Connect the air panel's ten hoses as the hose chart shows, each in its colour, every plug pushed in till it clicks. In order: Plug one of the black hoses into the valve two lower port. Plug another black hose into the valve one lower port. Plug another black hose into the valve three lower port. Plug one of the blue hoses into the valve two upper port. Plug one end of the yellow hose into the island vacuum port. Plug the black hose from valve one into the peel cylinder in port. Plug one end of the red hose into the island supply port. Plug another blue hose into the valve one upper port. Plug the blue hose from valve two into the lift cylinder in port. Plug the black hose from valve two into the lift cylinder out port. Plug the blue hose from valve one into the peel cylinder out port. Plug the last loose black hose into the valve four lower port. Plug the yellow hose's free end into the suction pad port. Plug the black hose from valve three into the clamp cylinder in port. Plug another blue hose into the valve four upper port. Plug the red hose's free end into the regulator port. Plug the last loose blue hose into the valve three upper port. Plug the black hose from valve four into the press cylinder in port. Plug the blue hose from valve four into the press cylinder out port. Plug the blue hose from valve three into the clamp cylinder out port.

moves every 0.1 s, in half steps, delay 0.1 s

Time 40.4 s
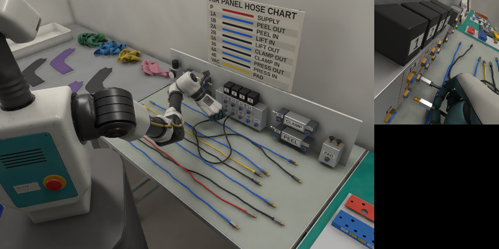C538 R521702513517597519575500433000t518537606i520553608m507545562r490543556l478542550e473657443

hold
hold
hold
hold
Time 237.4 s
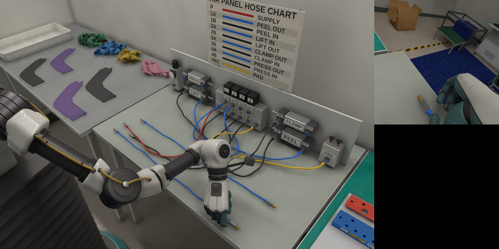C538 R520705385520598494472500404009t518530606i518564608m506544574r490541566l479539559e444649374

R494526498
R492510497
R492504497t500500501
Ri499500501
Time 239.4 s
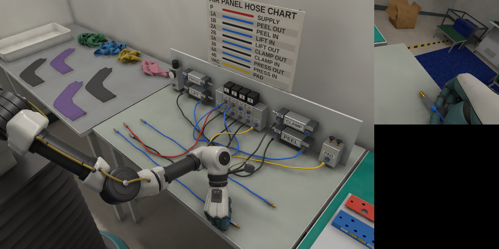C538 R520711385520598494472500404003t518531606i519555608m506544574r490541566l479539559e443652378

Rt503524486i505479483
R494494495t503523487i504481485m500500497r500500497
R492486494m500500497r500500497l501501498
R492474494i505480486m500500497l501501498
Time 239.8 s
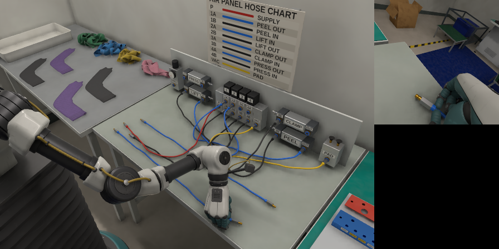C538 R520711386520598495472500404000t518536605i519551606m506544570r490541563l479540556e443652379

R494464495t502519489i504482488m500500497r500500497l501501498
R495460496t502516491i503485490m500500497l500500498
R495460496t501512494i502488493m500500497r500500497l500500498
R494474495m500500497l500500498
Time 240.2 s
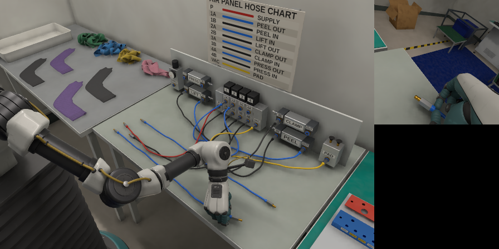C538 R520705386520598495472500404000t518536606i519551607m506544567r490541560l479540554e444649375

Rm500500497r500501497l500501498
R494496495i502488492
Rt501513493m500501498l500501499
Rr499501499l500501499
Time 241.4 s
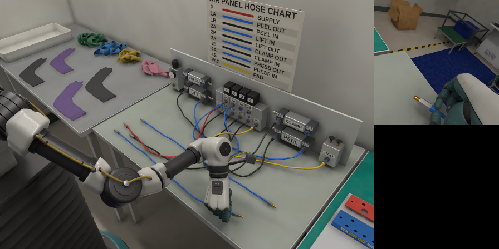C538 R521701388520598495475500403000t518535606i519551608m506545563r490543556l478542551e445648374

R528450567501472498500
R531448577501468498500
R528450580501466498500
R521454583498464499500t502514492i503487491
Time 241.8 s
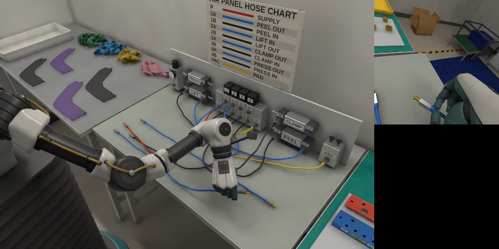C538 R528692402520598500494501400000t518535606i519551608m506545563r490543556l478542551e447649386

R516456583498464499500
R514452572501464498500t502516491i503486490
R516446556502466497500t502515492i503487491r500501500
R514448532502470497500t501513493i502488492
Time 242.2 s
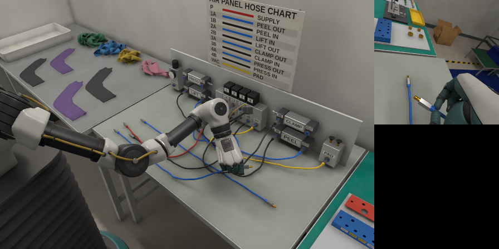C538 R533683419520598504520500402000t518535606i519551608m506545562r490543556l478542551e447648399

R508458516501478498500
R502476501
R497488498501496498500i502488492
R495496496
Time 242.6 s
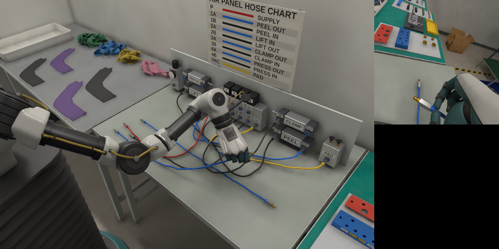C538 R535676423520598507532501405000t518535606i520551608m506545562r490543556l478542551e448646400

hold
hold
hold
hold
R494500495
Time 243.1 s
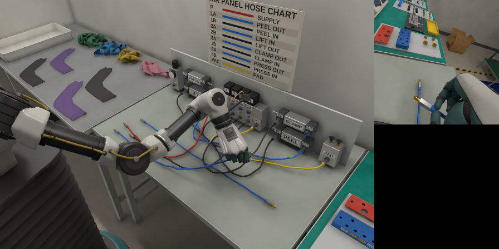C538 R535676423520598508533501406000t518535606i519551608m506545562r490543556l478542551e448647400

hold
hold
hold
B502499504
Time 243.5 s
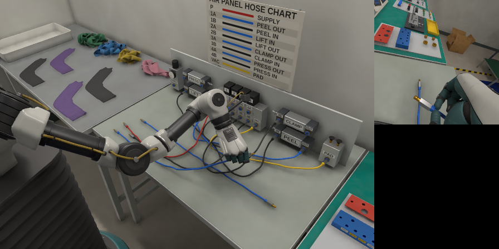C538 R535677423520598508533501406000t518535606i519551608m506545562r490543556l478542551e448647399

B506497517
B513495535
B519494551
B523492560
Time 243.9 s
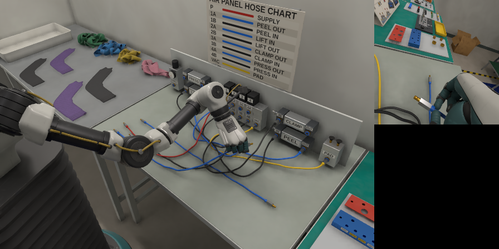C538 R536676439520598510540501408000t518535606i519551608m506545562r490543556l478542551e450647407

B524492563
B522492559
B518494548
B512496533
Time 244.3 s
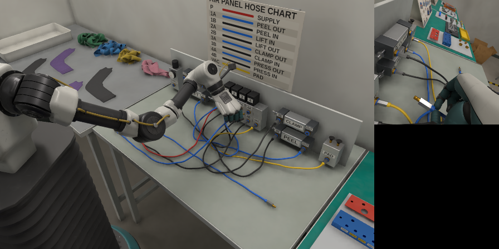C538 R535677481518598512555501417000t518535606i519551608m506545562r490543556l478542551e456647434

B505498514
hold
R497496490
hold
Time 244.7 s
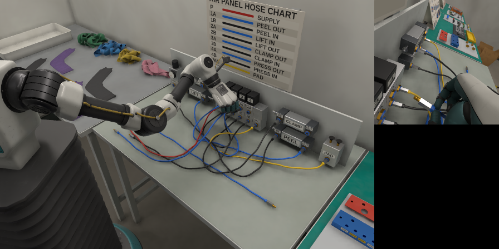C538 R534676490517598513558501419000t518535606i519551608m506545562r490543556l478542551e457647443

hold
hold
hold
hold
R500504493500494500500
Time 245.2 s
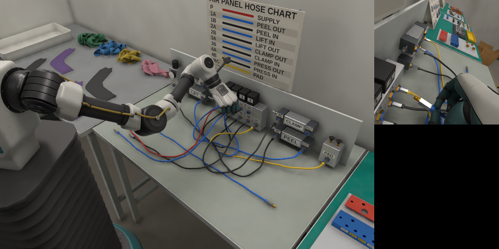C538 R534677490517598513558501419000t518535606i519551608m506545562r490543556l478542551e457647443

R508514491502488499500
R516526488500480497500
R522532486502474496500
R524536489503474498500
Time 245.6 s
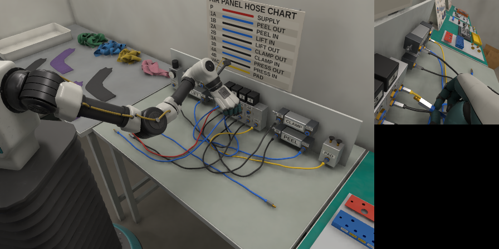C538 R536680489517598515565500424000t518535606i519551608m506545562r490543556l478542551e458648439

R526538495503476498500t501515492i503486490
R522534503502484499500t502518490i504484488
R516524505500490497500t502520488i504482486
R508510504t503522486i505480484
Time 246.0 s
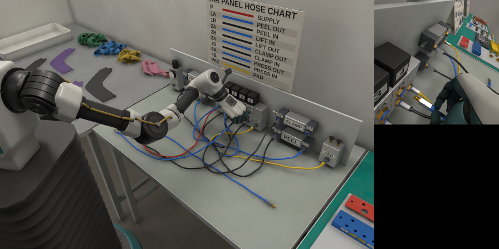C538 R542688489515597518576501435000t518536606i519551608m506545562r490543556l478542551e458649436

hold
Rt502517490i504484488m500501499r500500499l500500499
Rt501513493i503488491
Ri503488492
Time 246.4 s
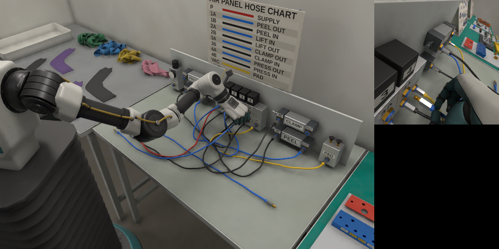C538 R544690490515597519578500437000t518536606i519551608m506545562r490543556l478542551e458648437

hold
Rm500499501l500500501
R496494495r500500501
hold
hold
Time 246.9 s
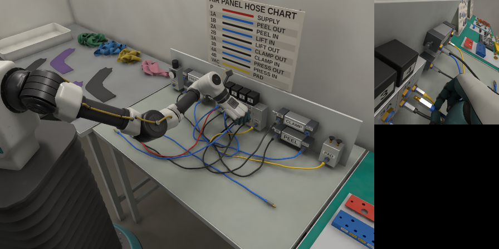C538 R544690490515597519578500437000t518536607i519551608m506545562r490543555l478542550e458648437

hold
R498496501
R502496506
R502496506
R501496502
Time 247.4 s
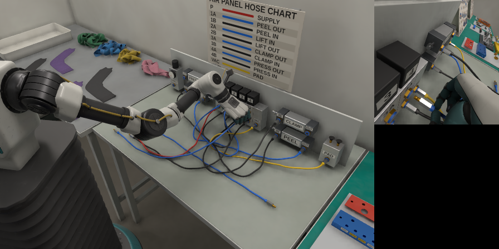C538 R544690491515597519578500437000t518536607i519551608m506545562r490543556l478542551e457648440

R502496499
R501496502
hold
hold
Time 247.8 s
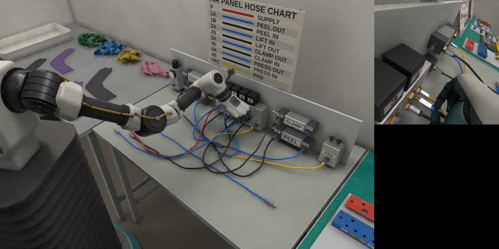C538 R546690493515597519578500437000t518536607i519551608m506545562r490543556l478542551e457647443

Rt502516491i504485489
Rt502518489i504483487
Rt502520487i504482485
R500494497t503523484i505479482
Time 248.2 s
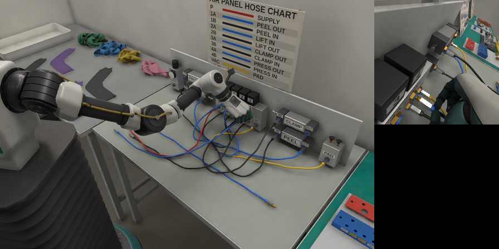C538 R546690493515597519578500437000t518536607i519551608m506545562r490543556l478542551e457647443

R507492502t504525482i506477480
R512490506
R513492510
R511492512
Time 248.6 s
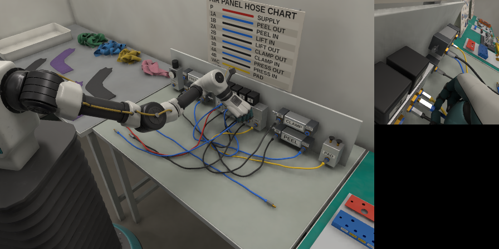C538 R547690494515597518578500437000t518536606i519551608m506545562r490543556l478542551e457645446

R506492508
hold
hold
R502492499t504525482i506478480
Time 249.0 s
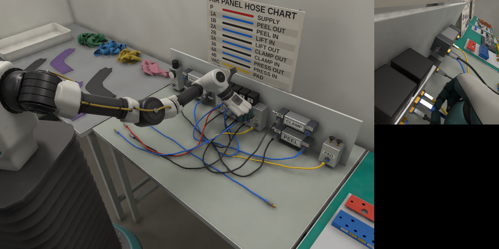C538 R548690495515597518578500437000t517536607i519551608m506545562r490543556l478542551e457643450

R495492494t503519488i504485487m500500502r500499502l501499502
R494492492t501507496i501499496m500499507r500499504
R495492494501502502500t500496500i499510499m500500507r500497507l501497507
R495486494t500494502i499512500m500499509r500498508l500498504
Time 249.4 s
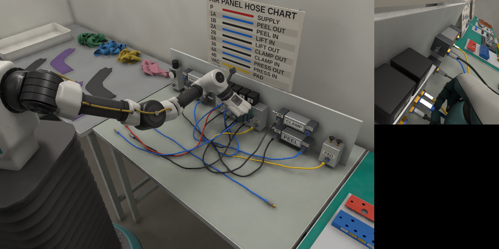C538 R548690495515597519578500437000t518536606i519552608m506544565r490542558l478541552e457645447

R493480490t500493502i498511500
R481476485500498500500t500497500i499505501m500499504r500500502l500500502
R467474480500494500500t500500499i499500500m500500502r500500501
R449474479500490500500i500499500
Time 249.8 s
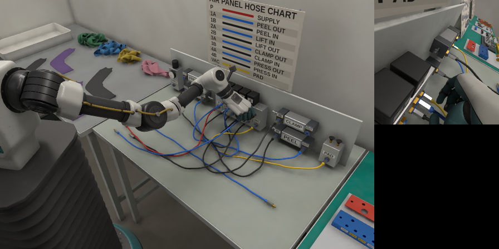C538 R547687494515597519578500437009t517530608i518564607m506543573r490540565l478539557e458645444

R436476479500486500500i500499500l501500502
R420482478500482500500
R407490478501476502500
R397498478500472503500
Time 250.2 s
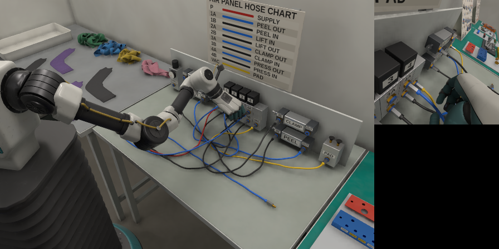C538 R534683491514597520584500445007t517531607i518563608m506543574r490540566l479539559e459650426

R395504477500472503500
R393508478498472501500
R395514477498472501500
R396518479500472503500
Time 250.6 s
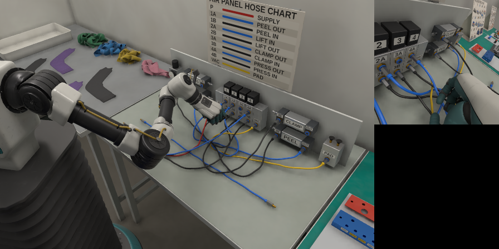C538 R513685487509597522593500463007t517531607i518563608m506543574r490540566l479539560e462647406

R397522480500472503500
R397524480500472503500
R397526480500472503500
R395524482500472500500
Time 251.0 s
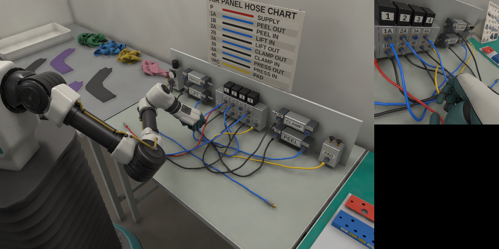C538 R492689484504597522598500482007t517531607i518563608m506543574r490540566l479539560e458648395

R395524482500472500500
R395524482498472501500
R397526483498472501500
R409522486500474500500
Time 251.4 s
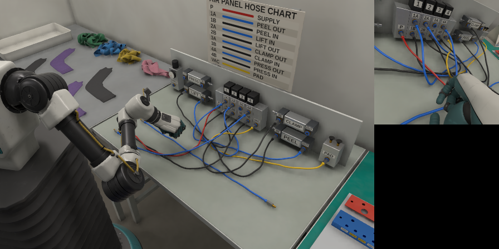C538 R470695481499598522600500502007t517531607i518563608m506543574r490540566l479539560e439662388

R426518489500480500500
R453512491500488500500
hold
R495500496501498502500
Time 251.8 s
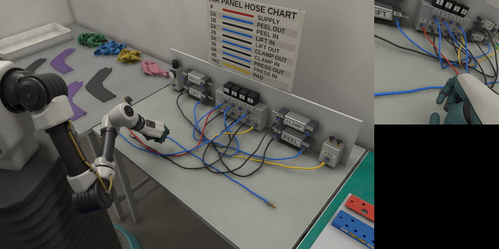C538 R455699479497598521599500516007t517531607i518563608m506543574r490540566l479539560e417672386

hold
hold
hold
hold
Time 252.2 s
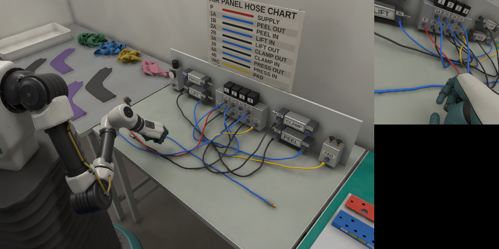C538 R455699479496598522599501516007t517531607i518563608m506543574r490540566l479539560e417671385

R497500500
hold
hold
R498500497
hold
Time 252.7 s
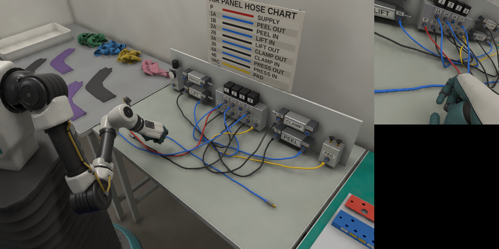C538 R455699479496598522599501516007t517531607i518563608m506543574r490540566l479539560e417671385

hold
B500501501
B502505511
B506514527
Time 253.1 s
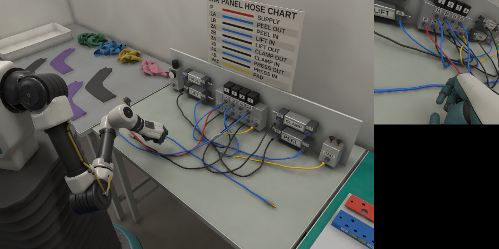C538 R455699479496598522599501517007t517531607i518563608m506543574r490540566l479539560e416671385

B509523544
B511529556
B511532561
B511531557
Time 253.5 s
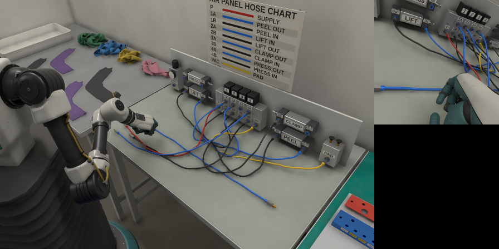C538 R439699496493598521596501528007t517531607i518563608m506543574r490540566l479539560e411672399

B509525547
B506516532
B502506513
hold
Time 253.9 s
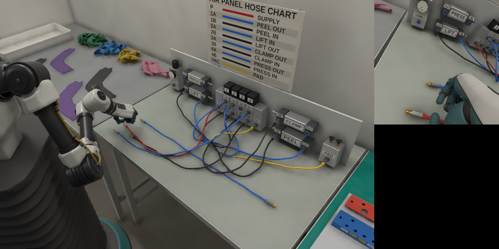C538 R417699513491598520591500541007t517531607i518563608m506543574r490540566l479539560e405672413

hold
hold
hold
R493502499
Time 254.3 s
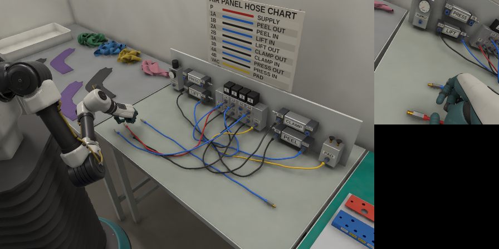C538 R418700513490598520591501542007t517531607i518563608m506543574r490540566l479539560e405672414

R493534499499502498500
R490564497498502496500
R490560497
R495536498
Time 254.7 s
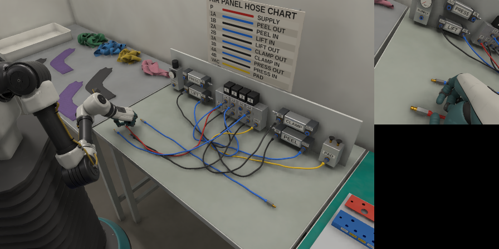C538 R417706513491598519591500541007t517531607i518563608m506543574r490540566l479539560e399673413

R498514496
R498504496
Ri500499500
Rt500504500i501495500
hold
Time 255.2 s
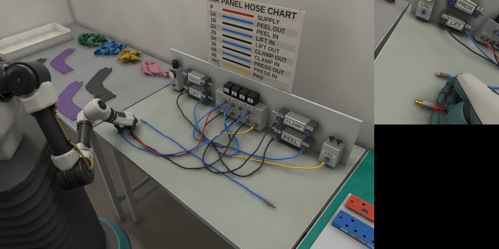C538 R416711513492598519591499541007t518531606i518563608m506543574r490540566l479539560e396674412

Ri501495500
Ri500495500
Ri500495500
Rt500503500i500495500
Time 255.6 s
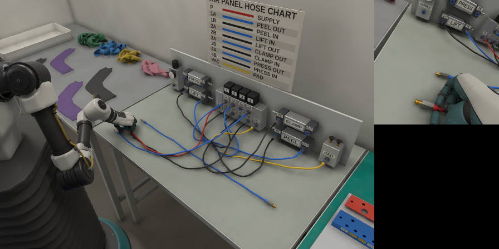C538 R416711513492598519591499541002t518534606i519558608m506543574r490540566l479539560e396674412

Rt500499500i500499500
Rt501508496i502492495m500500498r500500499l500500499
Rt502517490i504483489m500500497r500500497l500500497
Rt503524485i505478484m500500497
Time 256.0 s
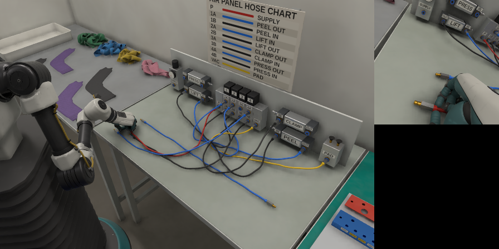C538 R417711513492598519591499541000t518535606i519556607m506543574r490540566l479539559e396674412

Rm500500497r500500497
R499492498m500500497r500500497l501501498
R499484498m500500497l501501498
R499474498t502520487i504481487m500500497r500500497l501501498
